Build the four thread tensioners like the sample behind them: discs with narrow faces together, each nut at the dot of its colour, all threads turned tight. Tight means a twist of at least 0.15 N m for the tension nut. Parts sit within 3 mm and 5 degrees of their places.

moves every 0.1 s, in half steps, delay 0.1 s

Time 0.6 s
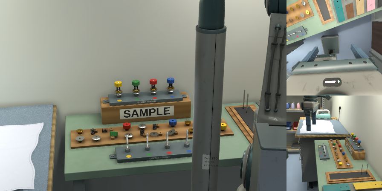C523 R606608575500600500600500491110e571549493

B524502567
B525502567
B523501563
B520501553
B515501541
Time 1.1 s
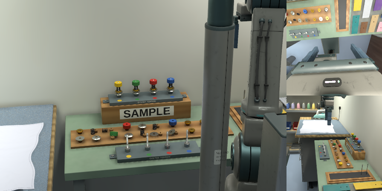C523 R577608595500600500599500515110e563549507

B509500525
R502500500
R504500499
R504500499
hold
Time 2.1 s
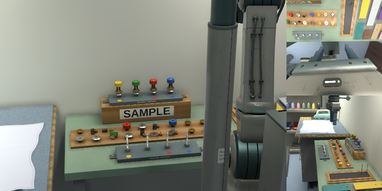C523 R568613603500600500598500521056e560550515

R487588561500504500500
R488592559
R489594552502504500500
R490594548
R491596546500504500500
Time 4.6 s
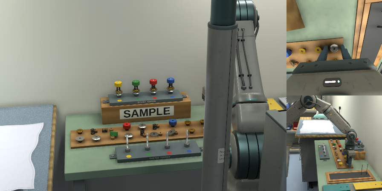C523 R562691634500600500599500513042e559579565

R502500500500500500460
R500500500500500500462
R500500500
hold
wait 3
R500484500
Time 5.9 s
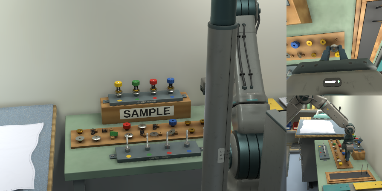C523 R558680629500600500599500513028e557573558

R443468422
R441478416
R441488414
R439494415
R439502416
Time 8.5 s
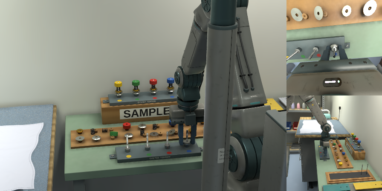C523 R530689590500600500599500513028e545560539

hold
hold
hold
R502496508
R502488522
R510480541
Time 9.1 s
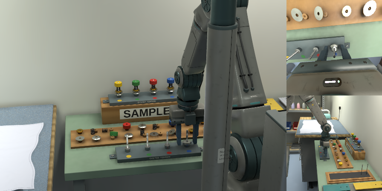C523 R530688591500600500599500513042e545560539

R523476558
R540478566
R552484565
R559492559
R560500557
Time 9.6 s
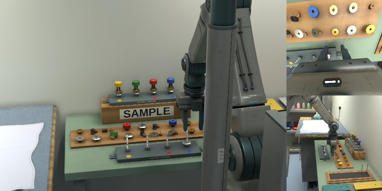C523 R538683605500600500599500513042e549563544

R552504551
R539508540
R523506525
R509502512
hold
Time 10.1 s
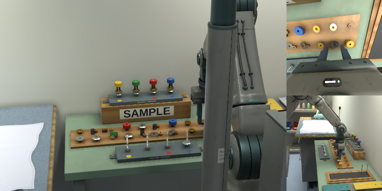C523 R550684617500600500599500513042e554567552

hold
R500512498
R500522498
R500526500
R500524500
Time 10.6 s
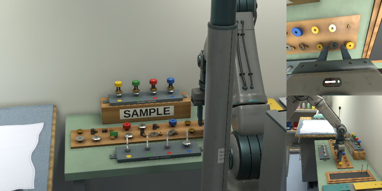C523 R550686617500600500599500513042e554568553

R500520500
R500512500
hold
hold
R500500500500500500460
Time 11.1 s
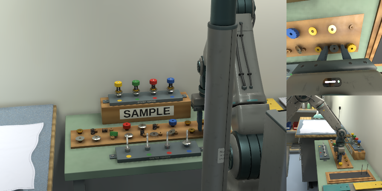C523 R550691617500600500599500513042e554570555

R500500500500500500460
R500500500500500500472
hold
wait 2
R500484500
R497466497
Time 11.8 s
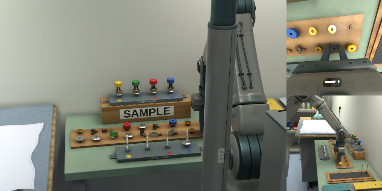C523 R550691617500600500599500513028e554570555

R487450481
R474442463
R458444443
R446456425
R439472416
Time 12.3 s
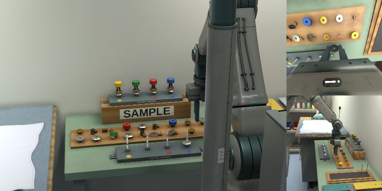C523 R543677608500600500599500513028e552562544

R439486416
R452496432
R465502451
R481504476
R494502493
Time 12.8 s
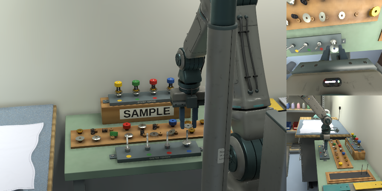C523 R530675590500600500599500513028e548555530

hold
hold
R500506500
R500512500
R500516500
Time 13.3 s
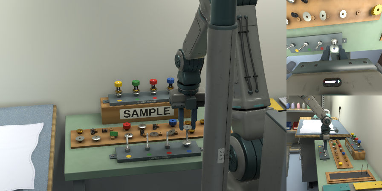C523 R530676590500600500599500513028e548555530

R500520500
R500526500
R500532500
R500534500
R502532500
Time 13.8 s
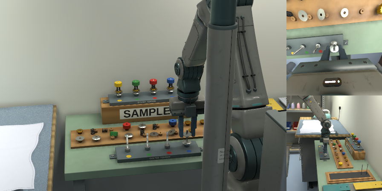C523 R530683590500600500599500513028e547557534

R502524500
R500514500
R500506500
hold
hold
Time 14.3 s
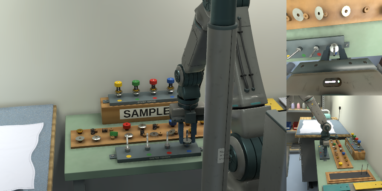C523 R530687590500600500599500513028e546559538

R500500500500500500510
hold
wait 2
R500498502
R499490521
R501482545
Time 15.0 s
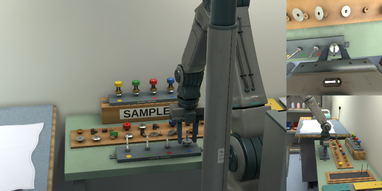C523 R530687590500600500599500513038e546559538

R515478573
R528478592
R540484599
R548492597
R555502595
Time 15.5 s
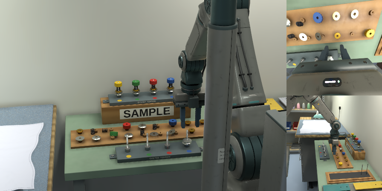C523 R535682610500600500599500513038e548564546

R556508591
R544512573
R528510553
R513506528
hold
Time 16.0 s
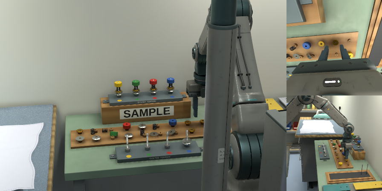C523 R548684631500600499599500513038e553574560

hold
hold
R500510500
R500520500
R500526500
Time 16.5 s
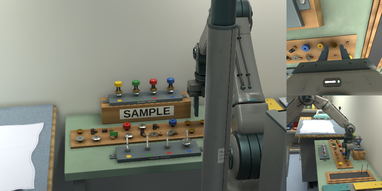C523 R548685632500600500599500513038e553575561

R500524500
R500518500
R500510500
R500504500
hold
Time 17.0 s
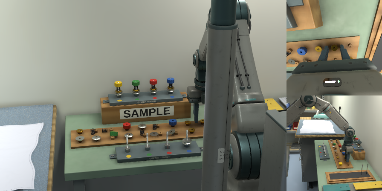C523 R548690632500600500599500513038e553578563

R500500500500500500462
hold
hold
hold
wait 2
R500484500
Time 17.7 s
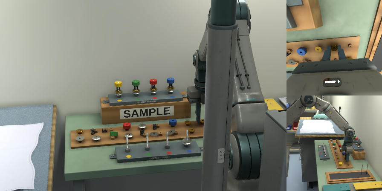C523 R548690632500600500599500513022e553578563

R499468496
R489456474
R479454450
R469456427
R464462414
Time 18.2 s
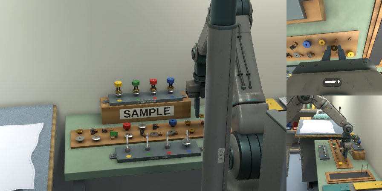C523 R546682627500600500599500513022e552571556

R462472407
R461478405
R459486405
R460492407
R468496424
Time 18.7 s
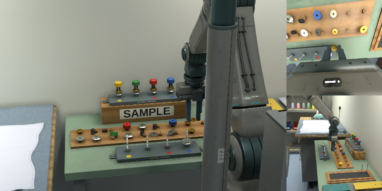C523 R535675602500600500599500513022e549559537

R478500446
R489502472
hold
hold
hold
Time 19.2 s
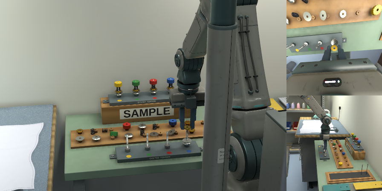C523 R530675590500600500599500513022e548555529

hold
R500504500
R500510500
R500516500
R500518500
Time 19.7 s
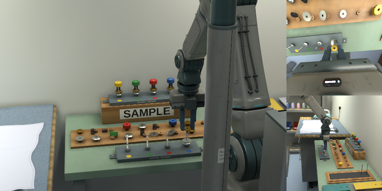C523 R530676590500600500599500513022e548555530

R500522500
R500528500
R500530500
R500528500
R500520500
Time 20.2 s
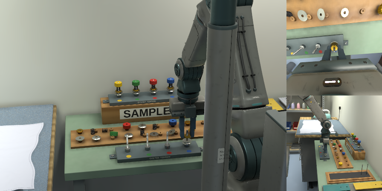C523 R530683590500600500599500513022e547558535

R500512500
R500506500
hold
hold
hold
R502500500500500500510
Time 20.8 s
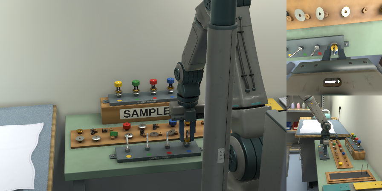C523 R530686590500600500599500513022e546559537

R500500500500500500509
hold
hold
R500496506500504500500
R496490517500514500500
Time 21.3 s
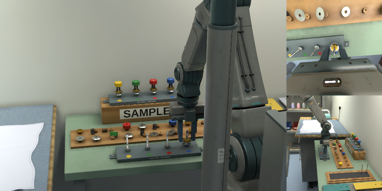C523 R530685590500600500599500513031e546559537

R488486532500524500500
R477486547500532500500
R469488556500536500500
R464490555500536500500
R460494552500536502500
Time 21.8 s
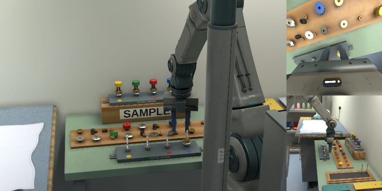C523 R524682601500600500599500486031e543561540

R457498550500536502500
R457502550500538500500
R455506549500538500500
R455508549502536500500
R455510549502536500500
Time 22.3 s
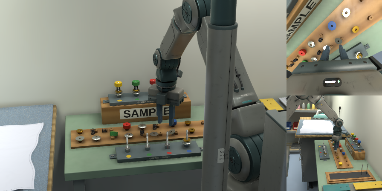C523 R513682615500600500588500453031e534569548

R461510543500534500500
R471510532500528500500
R483506521500518500500
hold
hold
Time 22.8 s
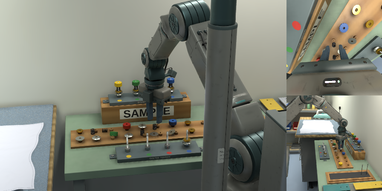C523 R504684624500600500574499433031e526577554

hold
R500500500
R500502500
R500512500
R500522500
R500528500
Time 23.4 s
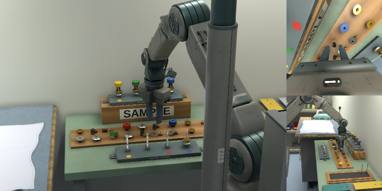C523 R505685624500600500574500433031e526577555

R500526500
R500520500
R500512500
hold
R502500500
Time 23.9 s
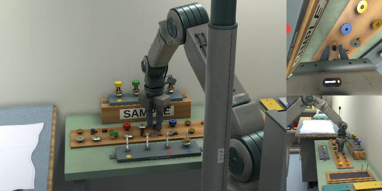C523 R504692624500600500574500433031e525580557

R500500500500500502469
hold
hold
hold
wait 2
R502484500
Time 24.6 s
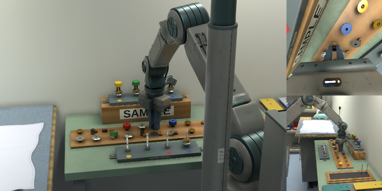C523 R504692624499600500574500433013e525580557

R502468500500498498500
R509460487502486500500
R516462475500474500500
R526462464500468500500
R533464459500466500500
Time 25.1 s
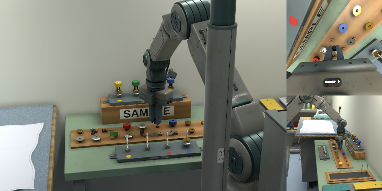C523 R506684621500600500580500441013e528575553

R535468452500464500500
R539474451500464498500
R538478449498466499500
R540482446498466500500
R540486446500464500500
